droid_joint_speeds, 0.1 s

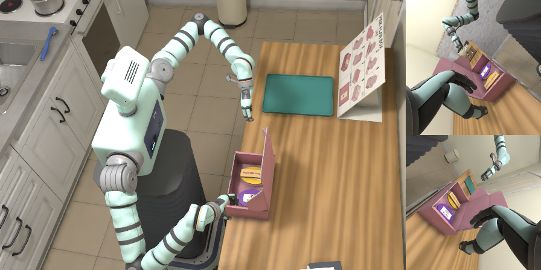R joints 15 49 0 131 102 -90 -15, 393 -214 1078, 42 5 -91, 18 97 14, 42, tips 13 12 104, 18 67 105, 3 67 105. L joints 51 86 -52 122 -82 51 116, 398 214 1082, 23 -7 -97, -8 99 -10, 41, tips 13 -13 104, 18 -66 105, 3 -67 105. Torso joints 341. Base. Camera 601 -829 2454, -22 54 -81, 97 20 -13

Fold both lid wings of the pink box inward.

[0.11, -0.63, -0.36, -0.14, -0.90, 0.13, 0.40, 0.48, 0.000, 0.000, 0.000, 0.000, 0.000, 0.000, 0.000, 0.000, 0.000, 0.16, -0.61, -0.30, -0.18, -0.96, -0.40, 0.54, 0.48, 0.000, 0.000, 0.000, 0.000, 0.000, 0.000, 0.000, 0.000, 0.000, 0.001, 0.000, 0.000, 0.00]
